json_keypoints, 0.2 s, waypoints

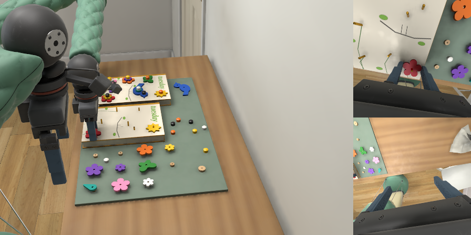R 494 -474 342, 0 0 -100, 0 -100 0, 110. L 519 -4 48, 0 0 -100, -6 -100 0, 47. Camera 595 -1037 775, 14 82 -56, 98 -18 -1
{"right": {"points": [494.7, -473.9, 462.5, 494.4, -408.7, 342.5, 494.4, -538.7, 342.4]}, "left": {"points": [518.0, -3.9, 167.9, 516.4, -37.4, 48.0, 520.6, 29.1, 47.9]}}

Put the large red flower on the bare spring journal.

{"right": {"points": [494.7, -473.8, 462.4, 494.5, -408.7, 342.4, 494.5, -538.7, 342.4]}, "left": {"points": [517.7, -4.0, 167.7, 515.7, -45.0, 47.8, 520.7, 36.4, 47.6]}}
